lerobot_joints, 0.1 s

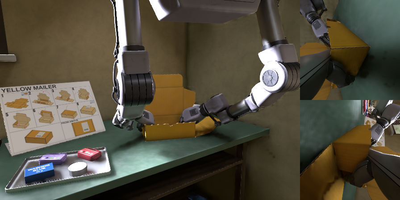R joints -25 2 85 -103 30 21, 358 -140 796, 74 -14 -65, 15 99 -4, 1, tips 16 37 124, 21 54 126, 5 53 124, -11 51 121, -29 49 109. L joints -16 -1 82 -122 42 30, 389 88 792, 72 3 -69, 7 99 11, 7, tips 14 -36 124, 21 -58 125, 5 -58 125, -12 -57 122, -30 -55 109. Torso joints 570. Base. Camera -532 334 1109, 94 -29 -17, -30 -95 -3
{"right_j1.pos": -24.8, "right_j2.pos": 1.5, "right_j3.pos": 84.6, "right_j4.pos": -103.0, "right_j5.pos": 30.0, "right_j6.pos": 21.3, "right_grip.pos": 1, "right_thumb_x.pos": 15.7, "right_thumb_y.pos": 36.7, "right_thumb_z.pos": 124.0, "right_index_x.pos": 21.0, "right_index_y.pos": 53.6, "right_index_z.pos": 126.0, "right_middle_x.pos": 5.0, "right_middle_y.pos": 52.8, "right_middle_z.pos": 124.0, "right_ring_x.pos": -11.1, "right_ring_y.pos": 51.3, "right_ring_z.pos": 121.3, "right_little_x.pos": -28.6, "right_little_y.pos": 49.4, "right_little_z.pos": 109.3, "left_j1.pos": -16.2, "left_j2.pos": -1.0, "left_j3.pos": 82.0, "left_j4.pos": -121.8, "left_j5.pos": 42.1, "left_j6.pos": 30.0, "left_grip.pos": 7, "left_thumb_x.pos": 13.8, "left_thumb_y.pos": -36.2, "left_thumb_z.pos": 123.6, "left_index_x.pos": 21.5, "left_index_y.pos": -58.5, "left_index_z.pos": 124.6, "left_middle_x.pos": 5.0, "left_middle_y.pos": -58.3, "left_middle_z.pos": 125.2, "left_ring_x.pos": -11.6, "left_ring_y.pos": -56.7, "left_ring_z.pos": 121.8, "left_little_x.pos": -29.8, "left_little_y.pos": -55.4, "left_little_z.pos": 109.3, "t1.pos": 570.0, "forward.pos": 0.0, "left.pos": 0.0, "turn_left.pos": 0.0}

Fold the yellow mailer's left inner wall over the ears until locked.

{"right_j1.pos": -25.5, "right_j2.pos": 3.1, "right_j3.pos": 87.2, "right_j4.pos": -104.8, "right_j5.pos": 32.0, "right_j6.pos": 26.9, "right_grip.pos": 2, "right_thumb_x.pos": 15.8, "right_thumb_y.pos": 36.8, "right_thumb_z.pos": 123.5, "right_index_x.pos": 20.9, "right_index_y.pos": 55.8, "right_index_z.pos": 126.1, "right_middle_x.pos": 5.0, "right_middle_y.pos": 54.5, "right_middle_z.pos": 124.2, "right_ring_x.pos": -11.1, "right_ring_y.pos": 53.0, "right_ring_z.pos": 121.3, "right_little_x.pos": -28.5, "right_little_y.pos": 49.8, "right_little_z.pos": 108.3, "left_j1.pos": -17.1, "left_j2.pos": -1.9, "left_j3.pos": 80.0, "left_j4.pos": -116.7, "left_j5.pos": 39.7, "left_j6.pos": 22.5, "left_grip.pos": 0, "left_thumb_x.pos": 15.4, "left_thumb_y.pos": -42.5, "left_thumb_z.pos": 122.0, "left_index_x.pos": 21.4, "left_index_y.pos": -56.7, "left_index_z.pos": 124.0, "left_middle_x.pos": 5.0, "left_middle_y.pos": -57.4, "left_middle_z.pos": 124.9, "left_ring_x.pos": -11.5, "left_ring_y.pos": -54.6, "left_ring_z.pos": 121.2, "left_little_x.pos": -30.0, "left_little_y.pos": -55.2, "left_little_z.pos": 109.3, "t1.pos": 569.9, "forward.pos": -0.1, "left.pos": -0.1, "turn_left.pos": 0.0}
